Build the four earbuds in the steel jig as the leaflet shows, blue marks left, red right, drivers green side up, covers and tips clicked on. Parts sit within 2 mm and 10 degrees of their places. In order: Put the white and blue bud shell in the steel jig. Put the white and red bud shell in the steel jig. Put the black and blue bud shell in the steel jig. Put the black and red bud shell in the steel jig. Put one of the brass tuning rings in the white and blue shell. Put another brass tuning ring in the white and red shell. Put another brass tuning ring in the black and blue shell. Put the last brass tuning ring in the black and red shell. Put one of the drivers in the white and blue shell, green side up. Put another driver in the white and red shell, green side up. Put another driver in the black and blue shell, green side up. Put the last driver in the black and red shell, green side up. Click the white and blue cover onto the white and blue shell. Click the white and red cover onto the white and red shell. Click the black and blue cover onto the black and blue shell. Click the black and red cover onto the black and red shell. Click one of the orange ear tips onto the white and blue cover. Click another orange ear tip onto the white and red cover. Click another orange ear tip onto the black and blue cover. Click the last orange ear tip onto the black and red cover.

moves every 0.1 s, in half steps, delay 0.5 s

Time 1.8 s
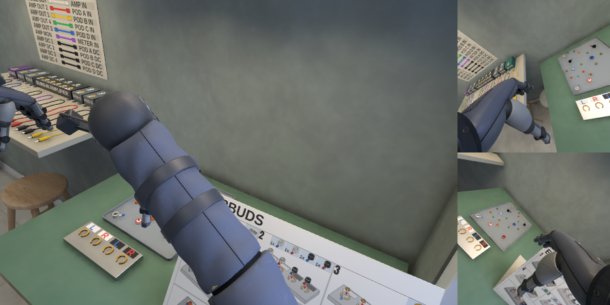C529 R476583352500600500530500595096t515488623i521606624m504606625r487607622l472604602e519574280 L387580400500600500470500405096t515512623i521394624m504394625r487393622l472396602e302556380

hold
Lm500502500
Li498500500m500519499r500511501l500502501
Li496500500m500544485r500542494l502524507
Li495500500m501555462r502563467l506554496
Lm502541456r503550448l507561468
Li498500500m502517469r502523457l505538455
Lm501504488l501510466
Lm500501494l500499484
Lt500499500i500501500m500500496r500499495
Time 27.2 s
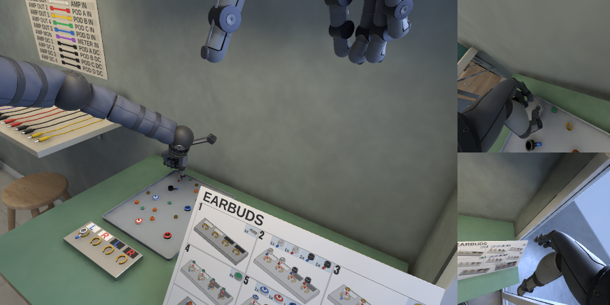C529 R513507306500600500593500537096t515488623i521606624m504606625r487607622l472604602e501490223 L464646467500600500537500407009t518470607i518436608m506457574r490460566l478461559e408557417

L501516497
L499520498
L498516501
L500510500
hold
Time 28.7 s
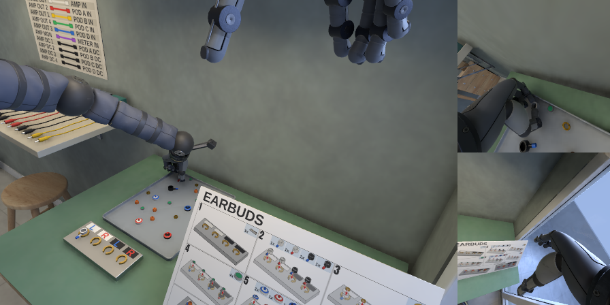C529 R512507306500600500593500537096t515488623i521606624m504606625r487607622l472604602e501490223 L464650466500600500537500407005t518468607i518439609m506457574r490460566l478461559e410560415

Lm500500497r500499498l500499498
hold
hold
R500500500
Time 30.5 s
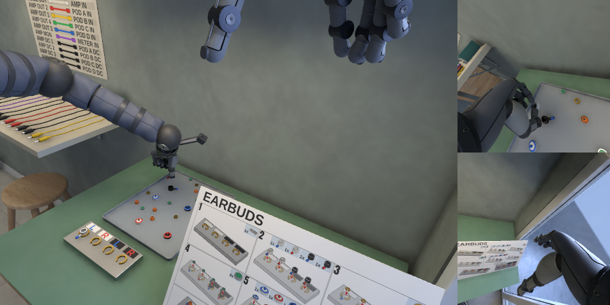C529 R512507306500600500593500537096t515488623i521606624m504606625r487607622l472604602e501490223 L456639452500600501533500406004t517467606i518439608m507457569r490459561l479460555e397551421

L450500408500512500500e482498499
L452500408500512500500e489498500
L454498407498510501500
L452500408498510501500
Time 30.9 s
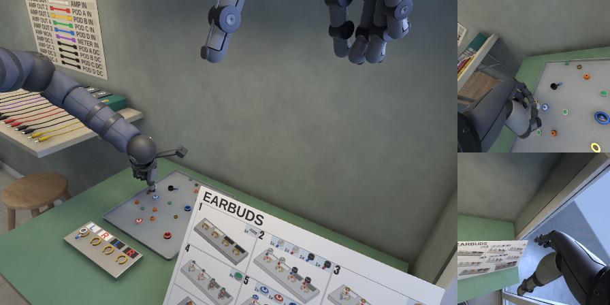C529 R512507306500600500593500537096t515488623i521606624m504606625r487607622l472604602e501490223 L446638432500600500525500403004t517467606i518439608m506457569r490459561l479460555e386549422

L452500408500510500500
L453502409500508500500
L458504420498506501500
L467508436498506501500
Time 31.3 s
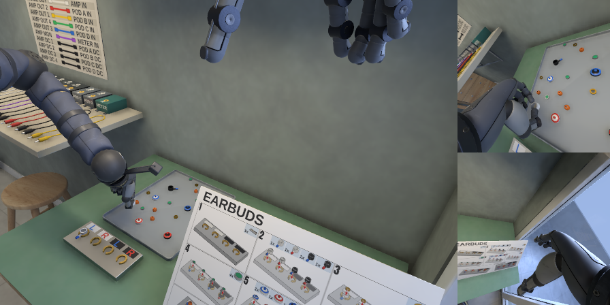C529 R512507306500600500593500537096t515488623i521606624m504606625r487607622l472604602e501490223 L434638410500600500516500401004t517467606i518439608m506457569r490459561l479460555e381549422

L480516461
L489520481
L495516494
L499508498
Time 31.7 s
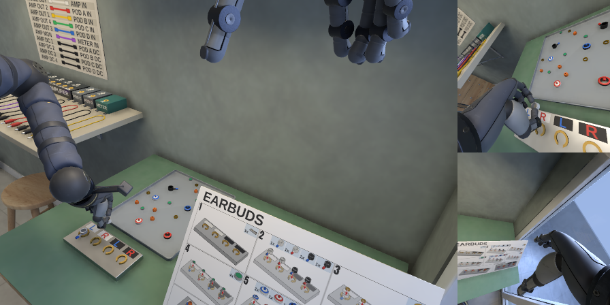C529 R512507306500600500593500537096t515488623i521606624m504606625r487607622l472604602e501490223 L424638391501600500509500400004t517467606i518439608m506457569r490459561l479460555e382555420

hold
hold
hold
hold
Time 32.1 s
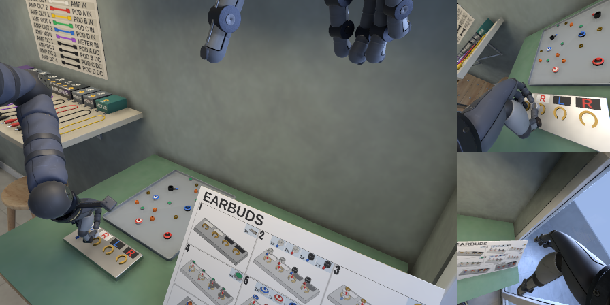C529 R512507306500600500593500537096t515488623i521606624m504606625r487607622l472604602e501490223 L421642385500600500508500400004t517467606i518439608m507457569r490459561l479460555e383559419

hold
L500506500
L499512498501502502500
L499512498
L499508498500500500500
L500506500e507498501
L500506500
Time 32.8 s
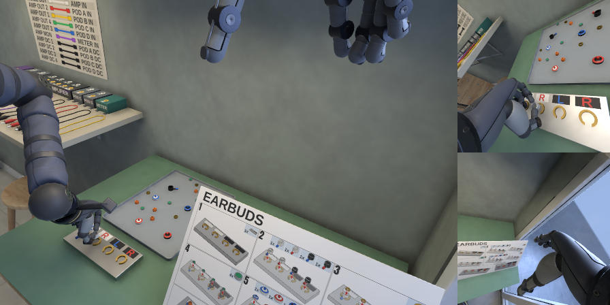C529 R512507306500600500593500537096t515488623i521606624m504606625r487607622l472604602e501490223 L421643385500600500508500400004t517467606i518439608m506457569r490459561l479460555e383560418

L500504500
L500504500
L500504500
L500506500
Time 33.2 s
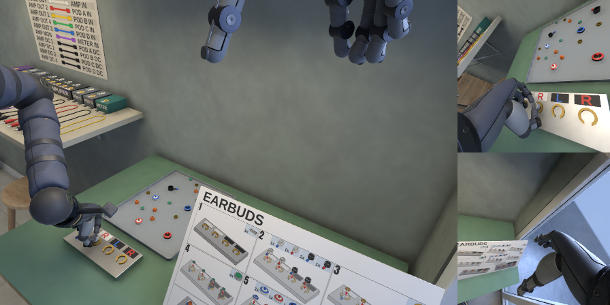C529 R512507306500600500593500537096t515488623i521606624m504606625r487607622l472604602e501490223 L421645385500600500507500400004t517467606i518439608m507457569r490459561l479460555e384561418

L500506500
hold
L502504499
hold
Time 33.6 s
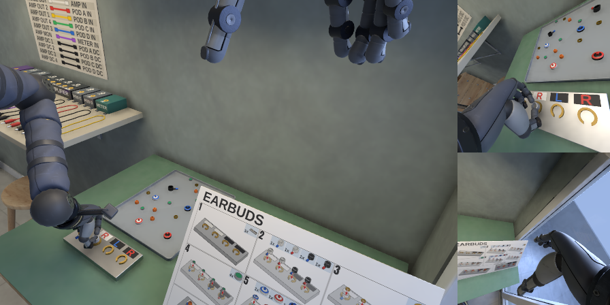C529 R512507306500600500593500537096t515488623i521606624m504606625r487607622l472604602e501490223 L421646385500600500507500400004t517467606i518439608m507457569r490459561l479460555e385561418

hold
hold
L502500499i500502499
Li500501500
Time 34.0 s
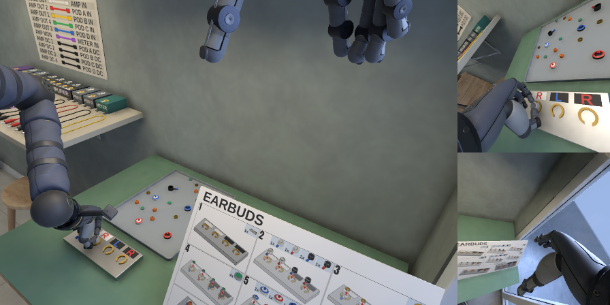C529 R512507306500600500593500537096t515488623i521606624m504606625r487607622l472604602e501490223 L421646385500600500507500400004t517467605i518439608m506457569r490459561l479460555e385561418

L502500499t500502500i500498500
Lt500504501i500497500
Lt500503501
Lm500500502r500500502l500500502
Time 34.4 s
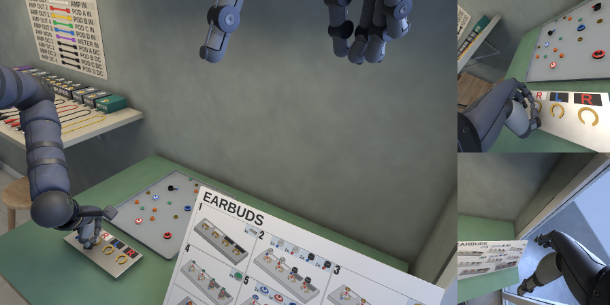C529 R512507306500600500593500537096t515488623i521606624m504606625r487607622l472604602e501490223 L421646385500600500507500400004t517467605i518439608m506457569r490459561l479460555e385561418

Lm500500504
Lm500500504
Lm500500503r500500502l500500502
Lm500500502
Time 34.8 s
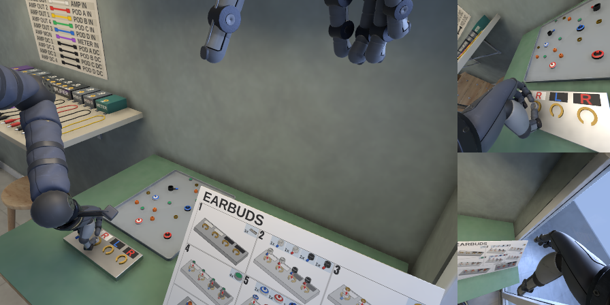C529 R512507306500600500593500537096t515488623i521606624m504606625r487607622l472604602e501490223 L421646385500600500507500400008t517470606i518437608m506457569r490459561l479460555e385561418

Lr500500502
Ll500501501
Lr500501501
L500492500
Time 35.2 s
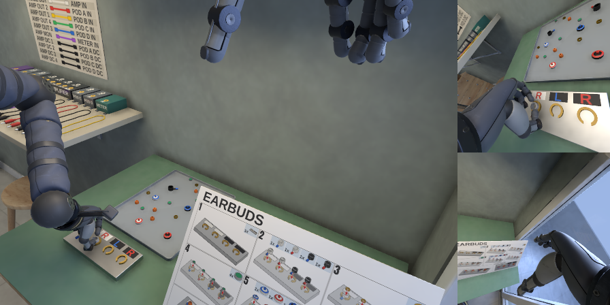C529 R512507306500600500593500537096t515488623i521606624m504606625r487607622l472604602e501490223 L421646385500600500507500400009t517470606i518436608m506457573r490459564l478460558e385561418

L500478500
L501464513500506500500
L501456532500514500500
L503452556500522500500
L506450576500530500500
L507452589500536500500
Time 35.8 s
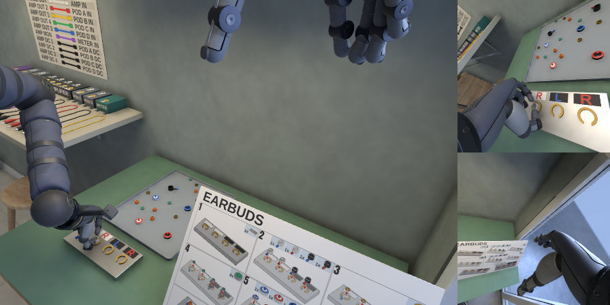C529 R512507306500600500593500537096t515488623i521606624m504606625r487607622l472604602e501490223 L421644385500600500507500400009t517470606i518436608m506457574r491460566l478461559e384560418

L506454592500542500500
L507454593500546500500
L507454593499550498500
L507456593499552498500
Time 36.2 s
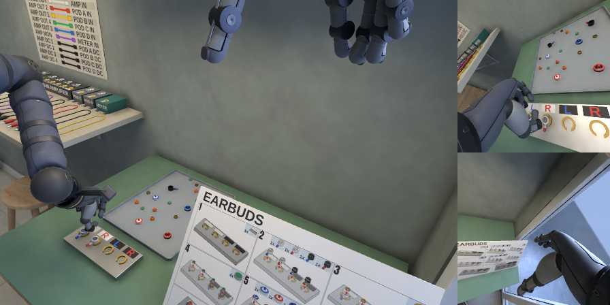C529 R512507306500600500593500537096t515488623i521606624m504606625r487607622l472604602e501490223 L422634396500600500492500400009t517470606i518436608m506457574r491460566l478461559e374546422

L507456593499554498500
L514462595500554500500
L525474594500554500500
L540496581499552498500
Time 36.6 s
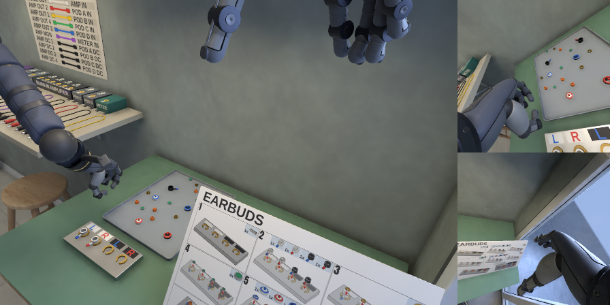C529 R512507306500600500593500537096t515488623i521606624m504606625r487607622l472604602e501490223 L424625416499600500459499409009t517470606i518436608m506457574r491460566l478461559e355527419

L554520557501548497500
L558538537501544497500
L556544523502538499500
L551546517502534499500
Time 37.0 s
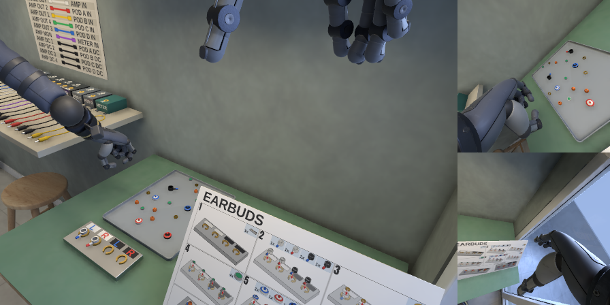C529 R512506306500600500593500537096t515488623i521606624m504606625r487607622l472604602e501490223 L426617436499600500427499432009t517470606i518436608m506457574r491460566l478461559e347518414

L549548511500532500500
L553552511500532500500
L560554512502532499500e550582504
L558556511502530499500
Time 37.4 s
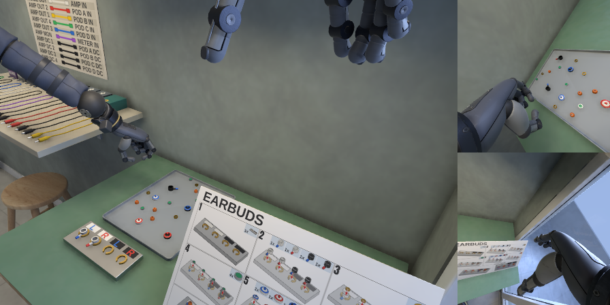C529 R513507306500600500593500537096t515488623i521606624m504606625r487607622l472604602e501490223 L437622445500600500410500456009t517470606i518436608m506457574r491460566l478461559e354522418

L548554509500526500500
L538542507502518499500
L521532504502512499500
L509520500
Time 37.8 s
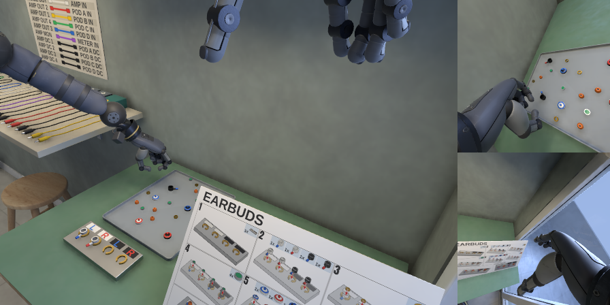C529 R512506306500600500593500537096t515488623i521606624m504606625r487607622l472604602e501490223 L448633448500600500402500478009t517470606i518436608m506457574r491460566l478461559e364536421

L502510499
L500504500502502499500
hold
L500500500
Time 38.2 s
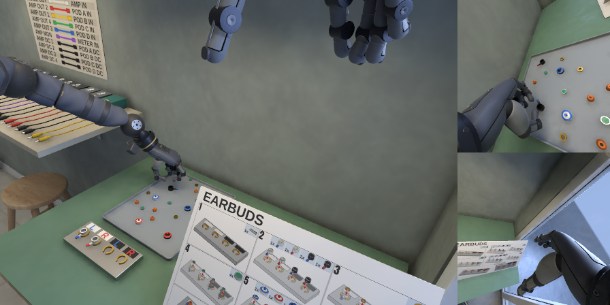C529 R513507306500600500593500537096t515488623i521606624m504606625r487607622l472604602e501490223 L458644450500600500400500495009t517470606i518436608m506457574r491460566l478461559e375554420

hold
hold
L500508500
L500518500
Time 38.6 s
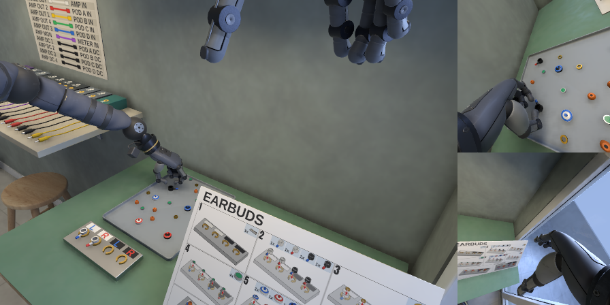C529 R512507306500600500593500537096t515488623i521606624m504606625r487607622l472604602e501490223 L459646450500600500400500497009t517470606i518436608m506457574r491460566l478461559e376556419

L502520499
L502514499
L500508500
L500504500
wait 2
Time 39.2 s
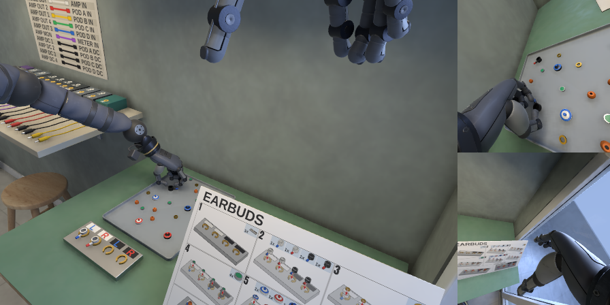C529 R512507306500600500593500537096t515488623i521606624m504606625r487607622l472604602e501490223 L459649450500600500400500497009t517470606i518436608m506457574r491460566l478461559e377558419

hold
Lt500495500i500505500
hold
Li500505500
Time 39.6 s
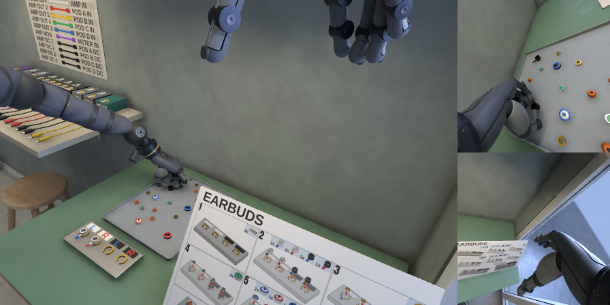C529 R512507306500600500593500537096t515488623i521606624m504606625r487607622l472604602e501490223 L459650450500600500400500497009t517470606i518436608m506457574r491460566l478461559e378559418

Lt500501499i500501499
Lt501500498i501502498m500500498r500499498l501500499
Lm500500497r500500497l501500498
Lt500498499i500502499m500500497l500500497
Lt500498500m500500497r499500497
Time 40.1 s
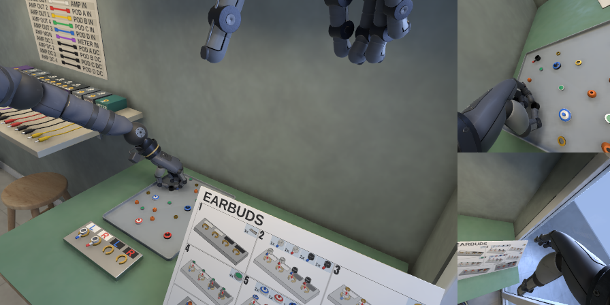C529 R512507306500600500593500537096t515488623i521606624m504606625r487607622l472604602e501490223 L459650450500600500400500497005t517467607i518439608m507457574r491460566l478461559e377559418

Ll500499498
Lt500499500m500499498
Lr500499499
hold
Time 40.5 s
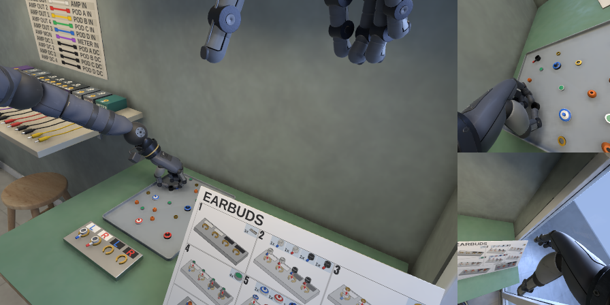C529 R512507306500600500593500537096t515488623i521606624m504606625r487607622l472604602e501490223 L459650450500600500400500497005t518468605i518440607m507457572r491460564l479461558e377559418

hold
L500486500
L498470496500504500500
L493454484500518500500
